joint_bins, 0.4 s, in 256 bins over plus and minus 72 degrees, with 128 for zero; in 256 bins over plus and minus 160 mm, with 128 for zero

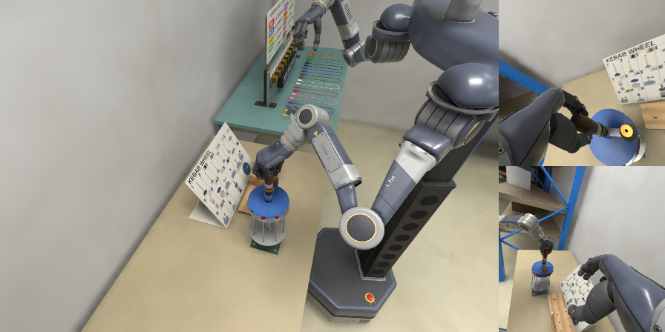R joints 85 67 -34 108 116 -102 -1, 332 -292 1371, 0 42 -91, 79 55 26, 56, tips 15 11 124, 24 82 125, 7 82 126, -10 40 66, -21 39 60. L joints 38 53 -80 113 21 -100 68, 469 122 1130, 0 0 -100, -98 -21 0, 25, tips 15 -26 124, 23 -65 125, 6 -66 125, -10 -43 56, -22 -42 51. Torso joints 780. Base. Camera 474 711 1753, 7 -71 -71, -100 -6 -4

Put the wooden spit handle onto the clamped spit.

128 128 128 128 128 128 128 149 128 128 128 128 128 128 128 128 128 128 128 128 128 128 128 154 138 125 120 186 176 34 25 128 128 128 128 128 128 128 128 128 128 128 128 128 128 128 128 128 128 128
